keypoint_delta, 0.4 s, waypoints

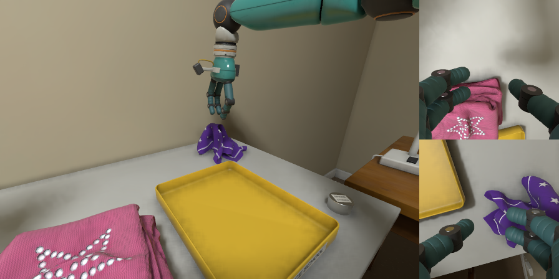R 30 102 515, -6 100 7, -39 -9 92, 33, tips 0 -25 144, 12 26 146, -12 25 145. L -322 55 62, -10 98 16, -41 -18 89, 40, tips 0 30 145, 12 -28 147, -12 -27 147. Base. Head -34 20. Camera 280, 0 34 94, 100 0 0

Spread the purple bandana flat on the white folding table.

R539530508521501504474501482t500497502i500501501m500502501 L500500500498499504502501496t500501500i500500500m500500500
